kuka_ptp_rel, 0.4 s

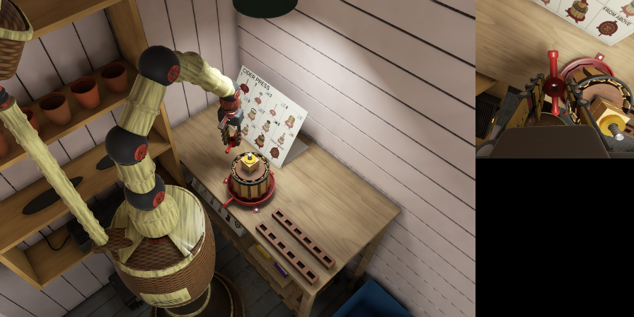R joints 40 1 39 103 1 37 -15, 390 -300 201, 1 1 -100, -45 -90 -1, 38. Torso joints 431. Base. Camera -670 -285 1442, 61 -2 -79, -9 -99 -5

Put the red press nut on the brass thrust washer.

PTP_REL {A1 10.20, A2 -7.10, A3 -3.97, A4 3.36, A5 0.00, A6 7.83, A7 -29.55}
GRIP(28.7)
